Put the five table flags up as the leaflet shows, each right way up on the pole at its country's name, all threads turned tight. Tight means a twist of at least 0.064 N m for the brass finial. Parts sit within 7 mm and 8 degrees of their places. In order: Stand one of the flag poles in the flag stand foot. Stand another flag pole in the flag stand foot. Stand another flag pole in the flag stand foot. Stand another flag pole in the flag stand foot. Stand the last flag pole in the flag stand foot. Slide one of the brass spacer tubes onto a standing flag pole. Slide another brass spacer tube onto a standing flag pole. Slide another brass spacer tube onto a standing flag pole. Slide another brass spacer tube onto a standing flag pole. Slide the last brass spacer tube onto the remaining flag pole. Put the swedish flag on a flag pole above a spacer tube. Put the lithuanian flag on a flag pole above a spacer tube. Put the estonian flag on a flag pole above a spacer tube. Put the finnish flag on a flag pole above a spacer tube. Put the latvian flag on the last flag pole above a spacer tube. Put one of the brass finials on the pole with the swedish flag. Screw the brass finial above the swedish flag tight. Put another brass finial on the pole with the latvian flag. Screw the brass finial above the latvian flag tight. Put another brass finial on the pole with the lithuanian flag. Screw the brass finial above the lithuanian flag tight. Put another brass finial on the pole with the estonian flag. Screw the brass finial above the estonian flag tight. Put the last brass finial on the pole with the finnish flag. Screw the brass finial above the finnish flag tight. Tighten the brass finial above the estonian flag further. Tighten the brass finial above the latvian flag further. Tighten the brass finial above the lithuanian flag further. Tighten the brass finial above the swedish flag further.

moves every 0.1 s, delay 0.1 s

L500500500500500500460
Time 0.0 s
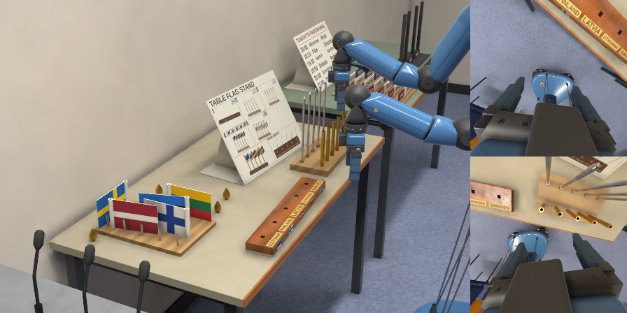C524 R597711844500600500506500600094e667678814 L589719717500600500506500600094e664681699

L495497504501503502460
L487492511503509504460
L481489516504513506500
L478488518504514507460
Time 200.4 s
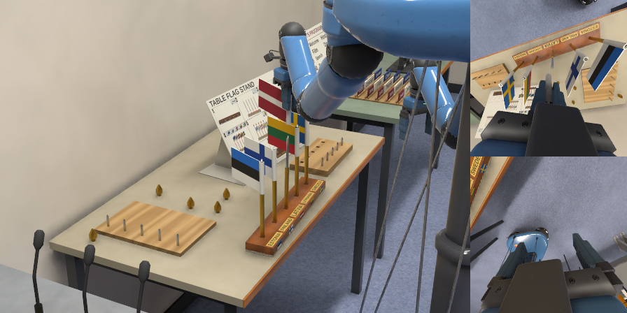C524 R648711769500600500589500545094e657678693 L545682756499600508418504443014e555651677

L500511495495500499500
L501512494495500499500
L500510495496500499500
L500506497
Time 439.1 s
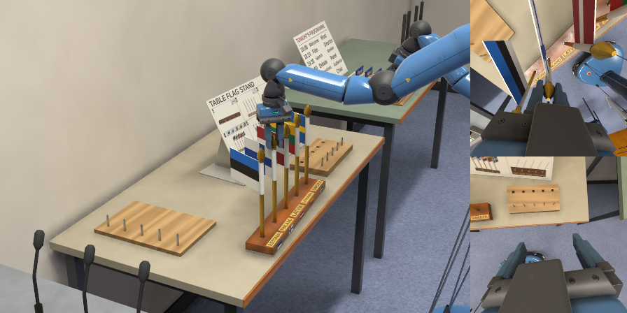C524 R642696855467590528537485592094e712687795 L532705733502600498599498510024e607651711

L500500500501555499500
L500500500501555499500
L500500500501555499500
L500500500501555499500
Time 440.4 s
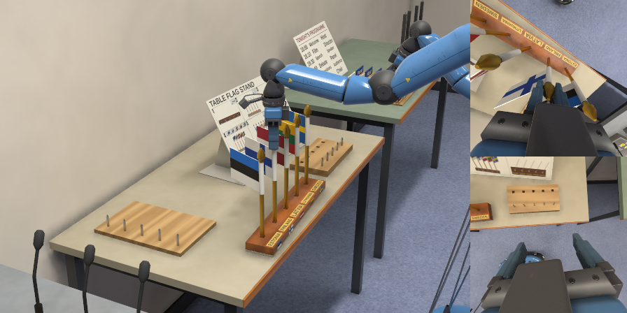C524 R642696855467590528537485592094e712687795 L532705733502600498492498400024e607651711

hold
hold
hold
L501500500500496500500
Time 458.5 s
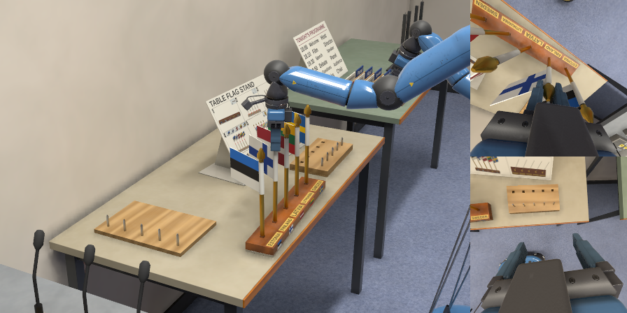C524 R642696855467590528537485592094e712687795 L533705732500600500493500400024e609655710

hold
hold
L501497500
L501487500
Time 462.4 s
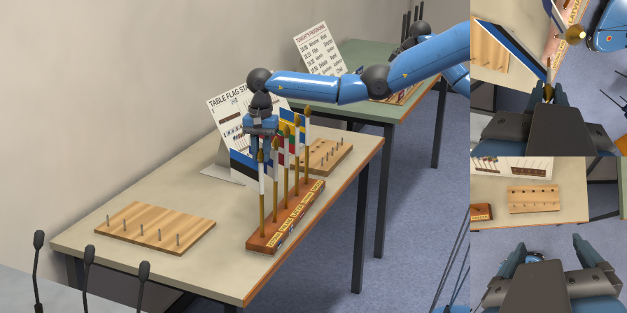C524 R641696855467590528537485592094e712687795 L522705710502600497595497469023e600644701

L505503497501545501500
L504503497501544501500
L503504497501542500500
L501504498500538500500
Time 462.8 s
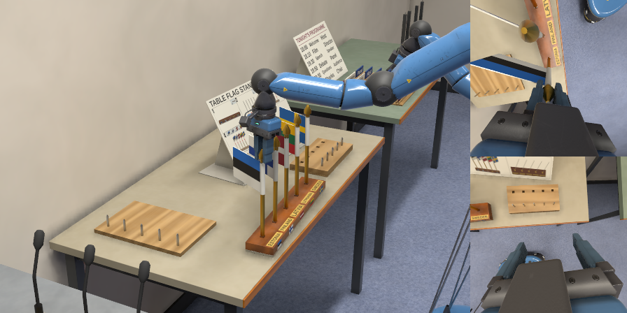C524 R642696855467590528537485592094e712687795 L524705709499600498558499419023e603649700

L500504499500532500500
L500503499500526499500
L501503499500516499500
hold
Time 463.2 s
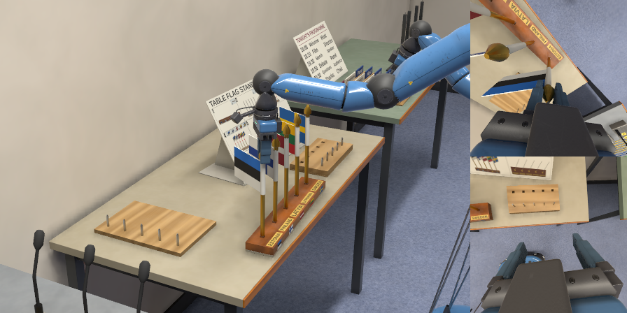C524 R642696855467590528537485592094e712687795 L524705709499600499514500401024e604650699

hold
hold
L500502499500500500523
hold
hold
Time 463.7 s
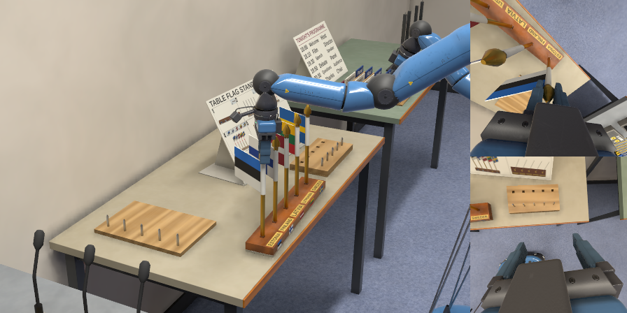C524 R642696855467590528537485592094e712687795 L524705709498600500509500400023e604650699

L500502500
hold
hold
L501493500
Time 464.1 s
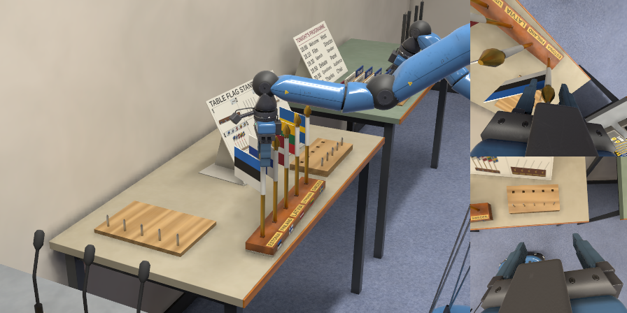C524 R641696855467590528537485592094e712687795 L524706709499600500508500400046e604650699

L501482500
L500474500
L500471499
L501471502500499499500
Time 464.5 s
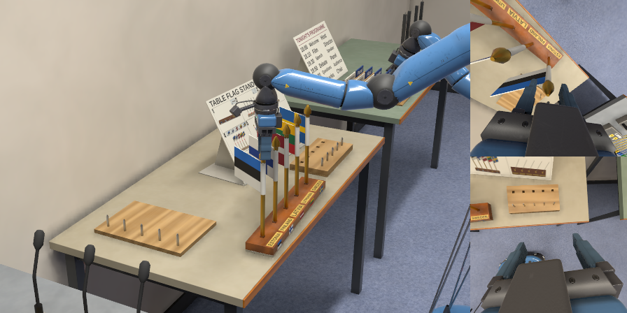C524 R642696855467590528537485592094e712687795 L524700709498600500509500400046e604650699

L503472509499496499500
L507478519499491499500
L510487528500486499500
L512495534500483499500
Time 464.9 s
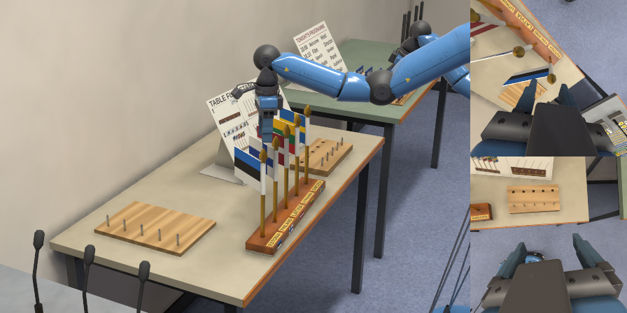C524 R642696855467590528537485592094e712687795 L525688713499600499516499401046e603648702

L513499536499482500500
L513500536499482500500
L513501535500482500500
L513502535501482501500
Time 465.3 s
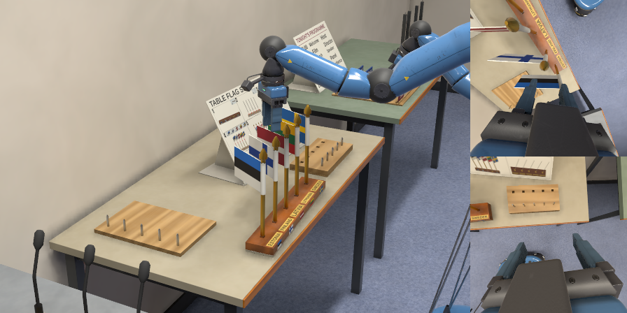C524 R642696855467590528537485592094e712687795 L530687726500600498538498408046e605649710

L513502535501482501500
L514502535500482501500
L516502534500482500500
L517506532500484499500
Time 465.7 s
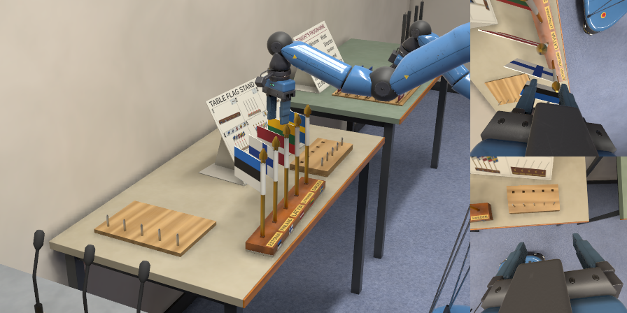C524 R642696855467590528537485592094e712687795 L536688744499600498565499424046e608650717

L516512527499486498500
L512520518499490499500
L505526508500495500500
L501529501
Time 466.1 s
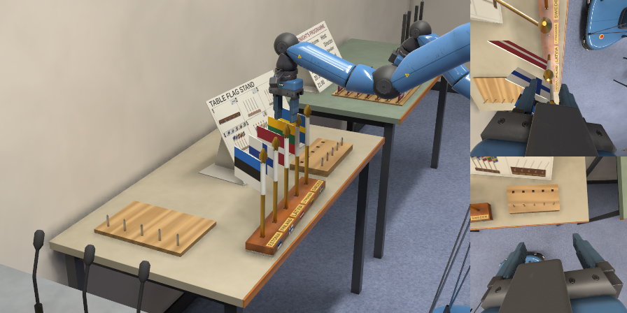C524 R642696855467590528537485592094e712687795 L543693756501600497579497439046e612651723

L500527499
L500519499
L500508500500500500500
hold
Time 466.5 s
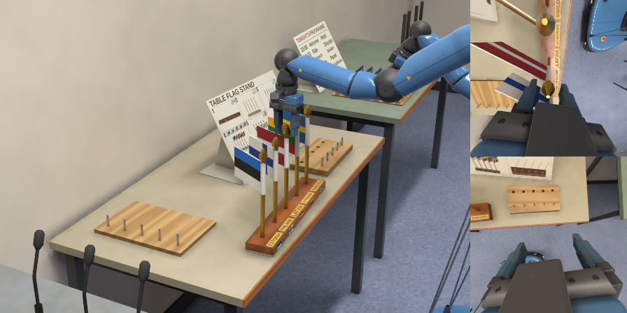C524 R642696855467590528537485592094e712687795 L543704756501600497580497440046e613653722

hold
L500499499500500500460
L500499499500500500460
L500499500500500500460
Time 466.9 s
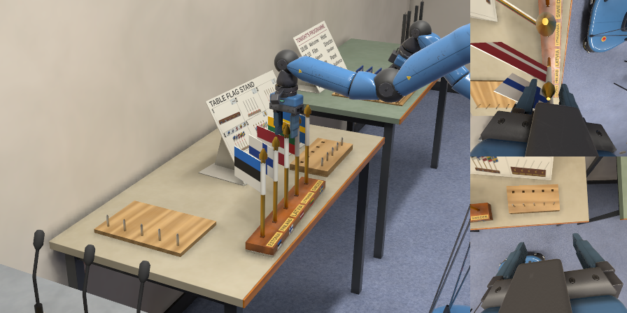C524 R642696855467590528537485592094e712687795 L543705756501600497580497440046e613653722

L500500500500500500462
hold
hold
hold
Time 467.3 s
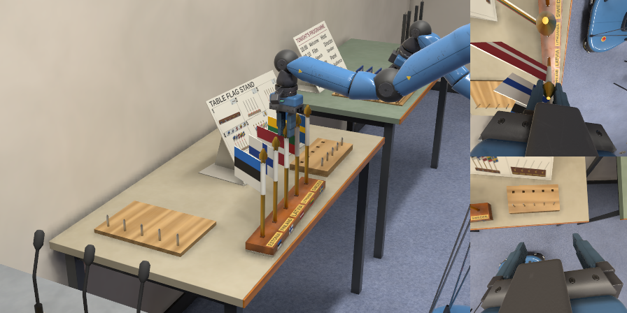C524 R642696855467590528537485592094e712687795 L543705756501600497580497440024e613653722

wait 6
L500501500
hold
hold
L500502498501519500500
L500503496502539500500
L501504495502546500500
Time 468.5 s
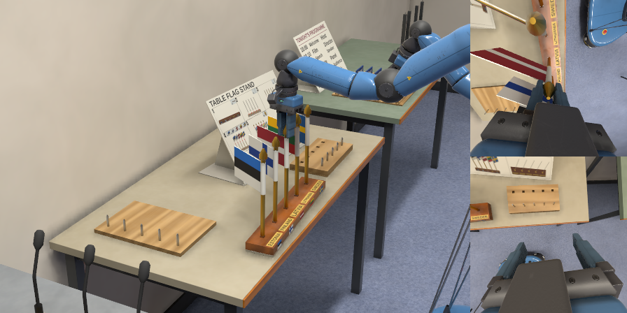C524 R642696855467590528537485592094e712687795 L543705756501600498567497426024e613653722

L501505496502545500500
L501505497501542500500
L500505499500539500500
L500505500500533499500
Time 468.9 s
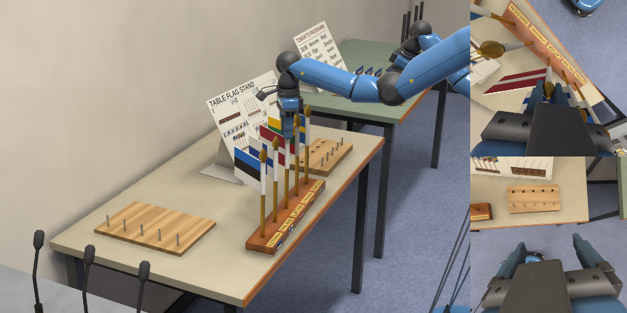C524 R642696855467590528537485592094e712687795 L543705754500600500508500400024e614655720

L500505500500527499500
L500505500500516500500
L500504500500506500500
hold
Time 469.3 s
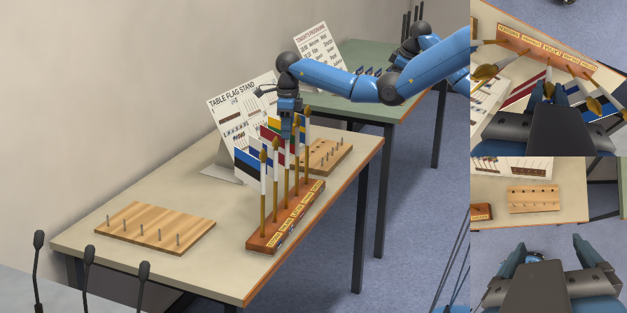C524 R642696855467590528537485592094e712687795 L543705755500600500477500403024e614655720

hold
L500504500500501500522
hold
hold
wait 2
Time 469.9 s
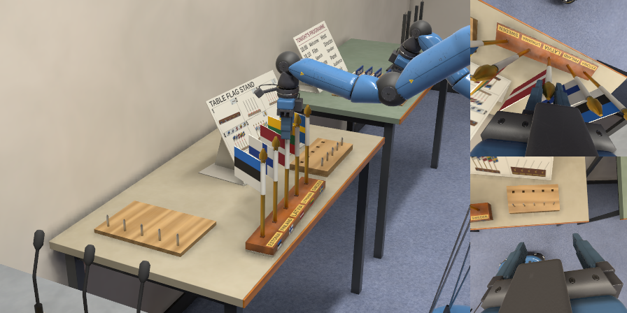C524 R642696855467590528537485592094e712687795 L543706755500600500477500403033e614655720

L500500500
L501497499
L501487499
L501476500
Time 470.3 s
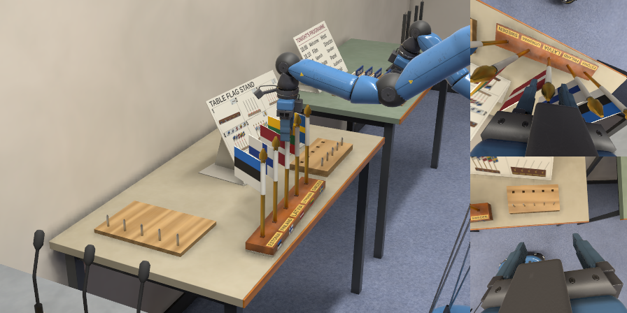C524 R641696855467590528537485592094e712687795 L543705754500600500476500403045e615656720

L500470500
L500469501500499499500
L499472507501490501500
L500477515501478503500
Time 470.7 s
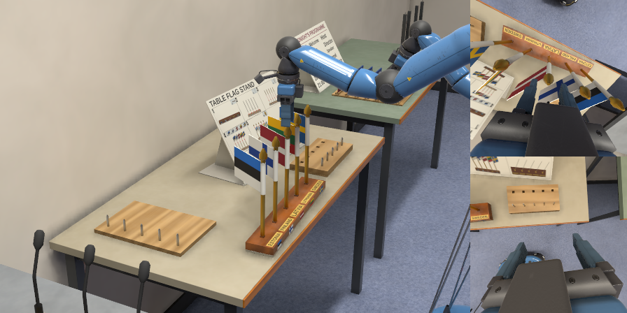C524 R642696855467590528537485592094e712687795 L543692755500600500479500402045e613654721

L505486521501467502500
L509493524500461500500
L511498524499458499500
L511501524499457498500
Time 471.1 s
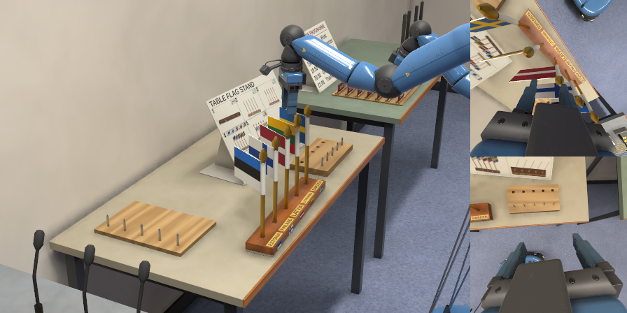C524 R642696855467590528537485592094e712687795 L546687764498600500530501404045e613651725

L512502523499457499500
L512503522499458499500
L512509522499459499500
L511516520499462500500
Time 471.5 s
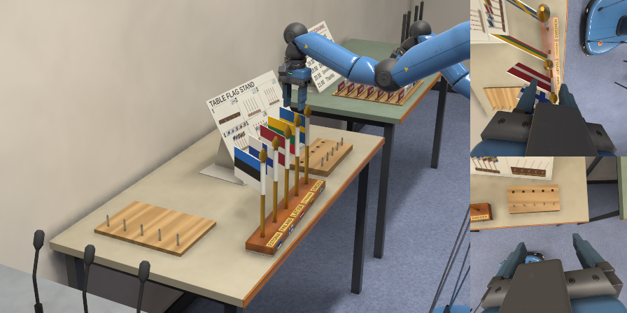C524 R642696855467590528537485592094e712687795 L551689775501600498581498442045e615648731

L507524512499476500500
L503530505500491500500
L501530500500498500500
L500526499500500500460
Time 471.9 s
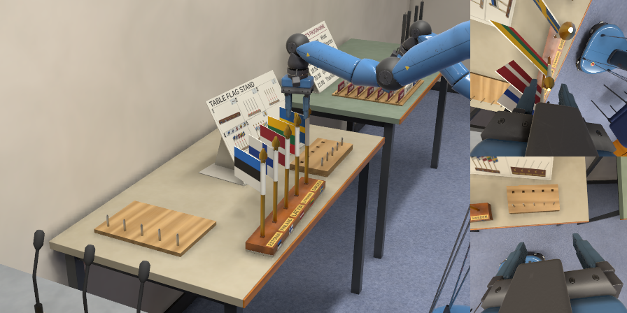C524 R642696855467590528537485592094e712687795 L553700779502600497595497468045e616648734

L500515499500500500460
L500504500500500500460
hold
L500499500500500500460
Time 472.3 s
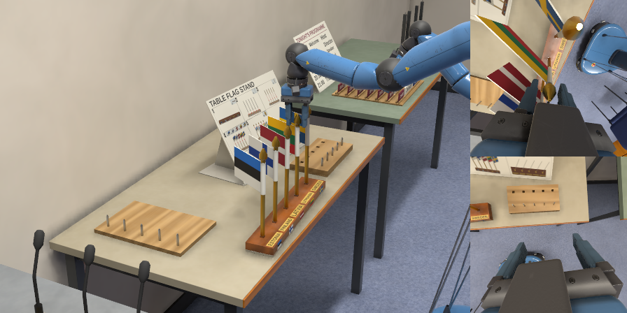C524 R642696855467590528537485592094e712687795 L553705779502600497595497468034e617649734

L500500499500500500473
hold
hold
L500501499501522500500
L500502497502544499500
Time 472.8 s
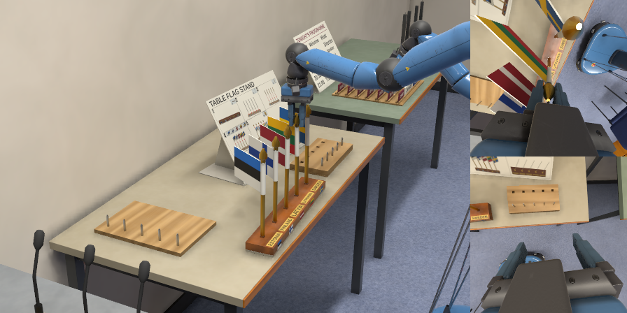C524 R642696855467590528537485592094e712687795 L553705779502600497593497464023e617649734

L500503496502551499500
L500504496502552499500
L501504497502552500500
L501505497501552500500
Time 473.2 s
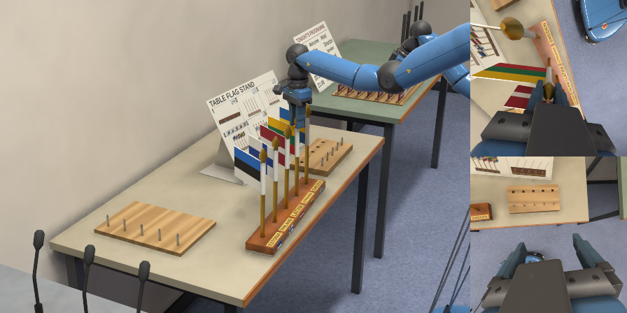C524 R642696855467590528537485592094e712687795 L553705778502600499542499409023e617651732

L501505499501546500500
L501505500500539500500
L501505500500533500500
L500505500500527499500
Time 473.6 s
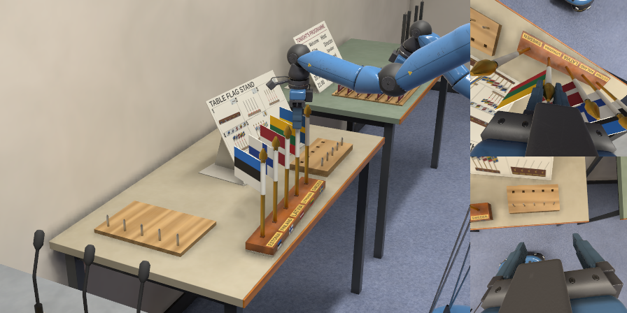C524 R642696855467590528537485592094e712687795 L553706777501600499479500402024e618652732

L500504500500516499500
L500504500500507500500
hold
hold
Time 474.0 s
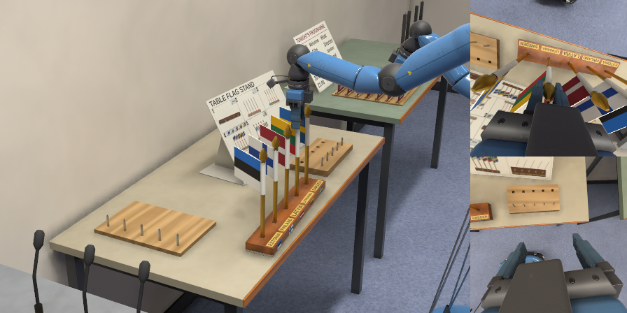C524 R642696855467590528537485592094e712687795 L553706777501600500461500408024e618652732

L500504500499501500522
hold
hold
hold
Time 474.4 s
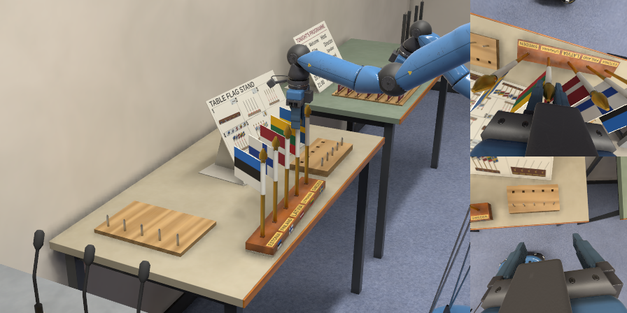C524 R642696855467590528537485592094e712687795 L553706777501600499460500408024e618652732

hold
L500501501500500500500
L501497500
L501487500
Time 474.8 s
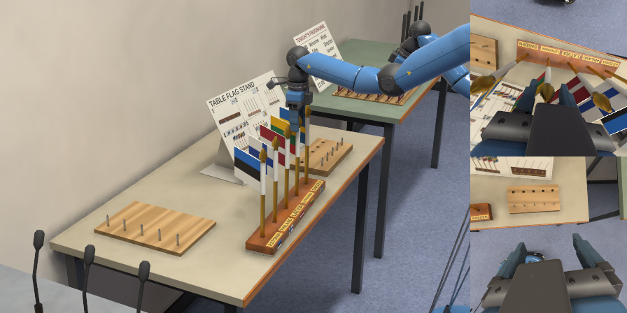C524 R641696855467590528537485592094e712687795 L553707777501600499460499408046e618652732

L501477500
L500471500
L501471501500499500500
L503471506500493499500
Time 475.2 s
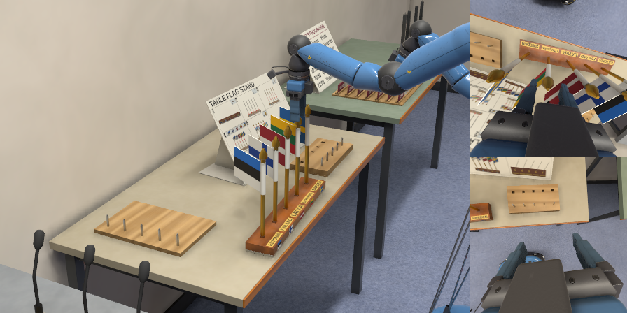C524 R642696855467590528537485592094e712687795 L553697777501600499460499408046e618651732

L506474514499484499500
L510482524498472500500
L513492531498463500500
L515499534498460500500
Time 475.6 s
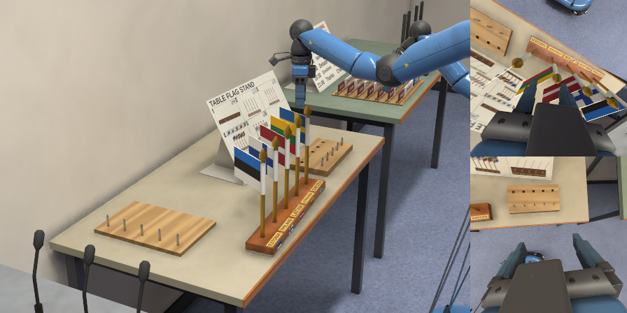C524 R642696855467590528537485592094e712687795 L557688785502600498491498400046e617647737

L514503534498460501500
L513510530499463502500
L511517525500468502500
L507525514500481501500
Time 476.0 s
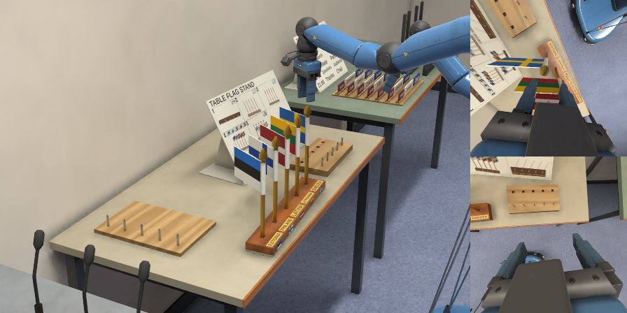C524 R642696855467590528537485592094e712687795 L563691799501600497547496412046e619640745

L502529505
L500528500501499500500
L499523499501500500460
L500514499500500500460
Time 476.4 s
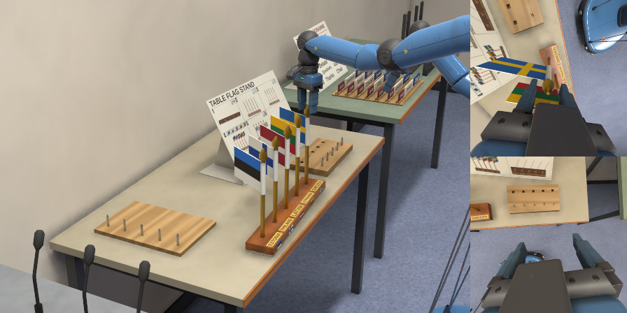C524 R642696855467590528537485592094e712687795 L564703802502600497557497418046e619638747

L500504500500500500460
hold
L500499500500500500464
hold
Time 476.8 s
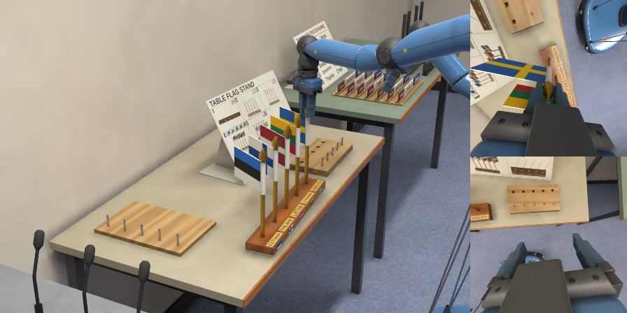C524 R642696855467590528537485592094e712687795 L564705802502600497557496418024e619637748

hold
hold
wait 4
L500500498501519500500
L500502496502539499500
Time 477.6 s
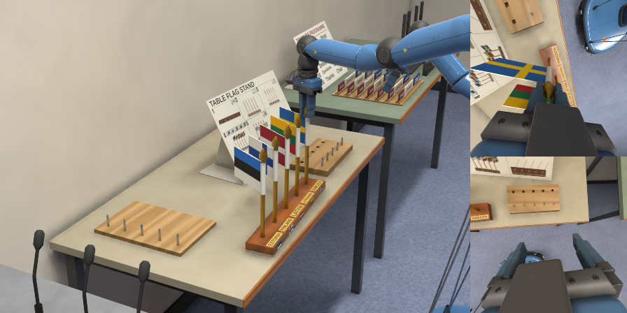C524 R642696855467590528537485592094e712687795 L563705802502600497554496416023e619637748

L501503495502545499500
L501504496502545500500
L501504498501543500500
L501504499500538500500
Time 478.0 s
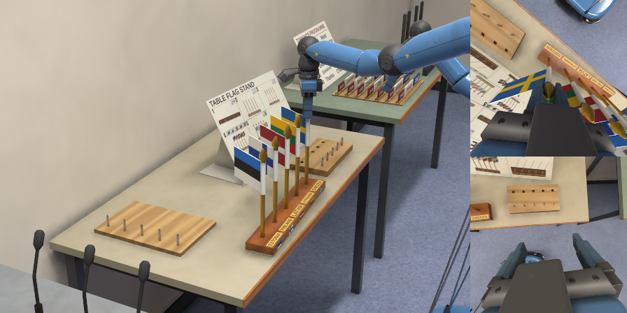C524 R642696855467590528537485592094e712687795 L564705800501600499490499401023e620641745

L501504500500532500500
L501504501500527500500
L501503500499517500500
hold
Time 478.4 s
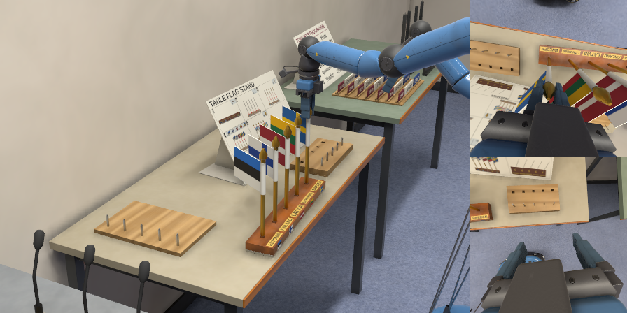C524 R642696855467590528537485592094e712687795 L564705800500600499449500414024e620642745

hold
L500503499500500499522
hold
hold
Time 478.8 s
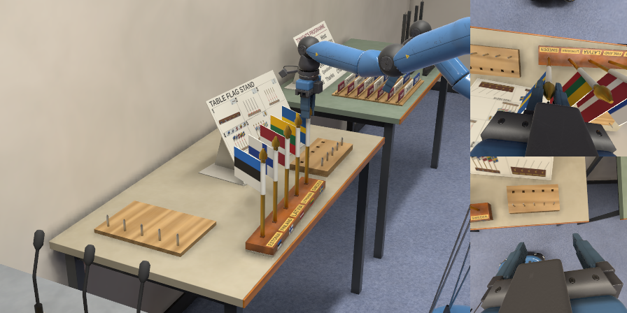C524 R642696855467590528537485592094e712687795 L564705800501600499447500415023e620642745

L501503500
hold
hold
L500497500
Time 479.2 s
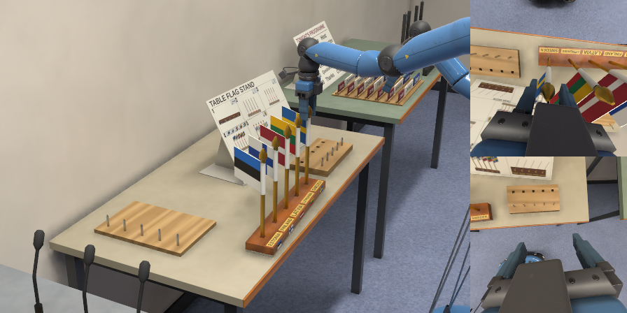C524 R641696855467590528537485592094e712687795 L564706800501600499447500415045e620642745

L501487500
L501476500
L500471500
L500469499500500501500
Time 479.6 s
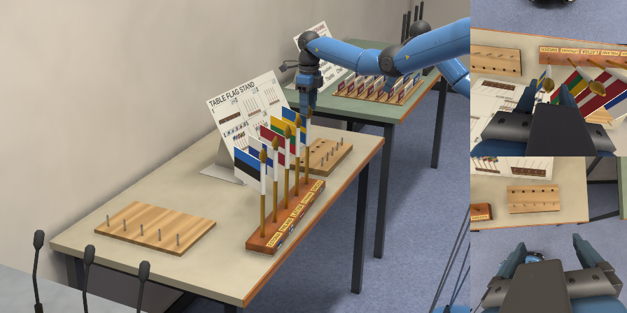C524 R642696855467590528537485592094e712687795 L564699800501600499447500415045e620642745

L506470494502500502500
L513474488504500504500
L517484483506500506500
L519494481507500507500
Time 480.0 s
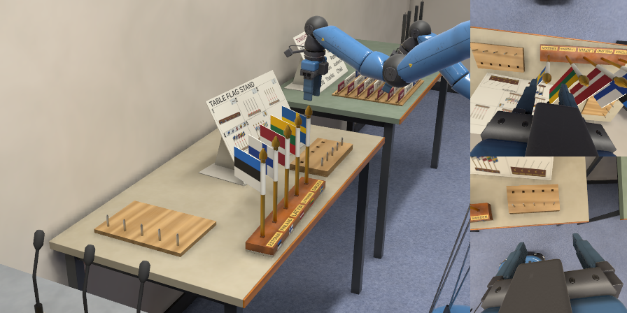C524 R641696855467590528537485592094e712687795 L567687797496600504447501415045e623649742

L513499486505500505500
L505500495502500502500
hold
hold
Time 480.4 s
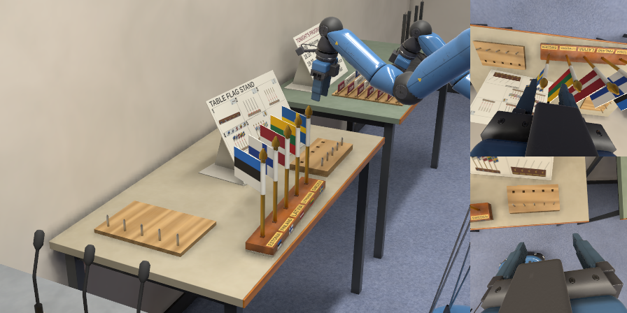C524 R642696855467590528537485592094e712687795 L572686792490599510447503416045e630660736

hold
hold
L500500499
hold
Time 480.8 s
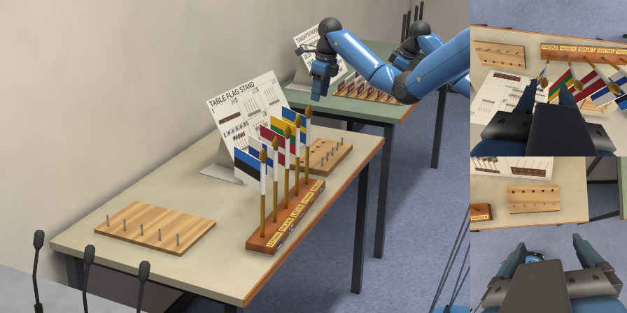C524 R642696855467590528537485592094e712687795 L572686793490599509447503416045e630660736

hold
hold
L496501505499488497500
L491502510497475494500
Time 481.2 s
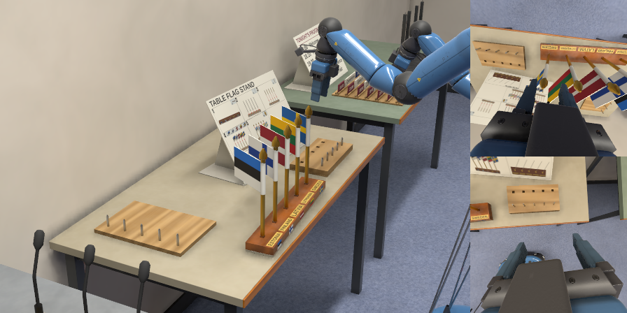C524 R642696855467590528537485592094e712687795 L571687793490599509449503414045e630660736

L488503513497468493500
L488506513497466493500
L489513511497468495500
L491520508498474497500
